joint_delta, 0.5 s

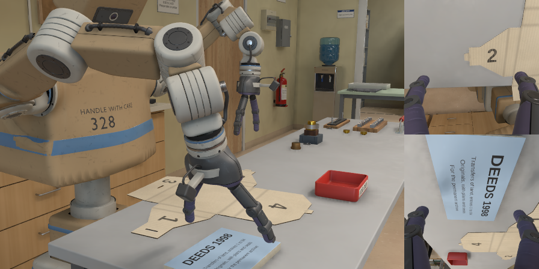R joints 117 21 -136 48 -57 59 -46, 546 -283 63, 4 37 -93, -100 10 0, 126, tips 0 -74 146, 0 74 147. L joints 145 34 -124 113 -66 39 -104, 366 246 125, 0 -9 -100, 0 -100 9, 126, tips 0 75 146, 0 -74 147. Torso joints 384. Base. Camera 826 -891 338, -46 87 -19, 88 47 0

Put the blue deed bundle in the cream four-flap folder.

R465524537531512442507500 L500500500499500500500500 B500500500
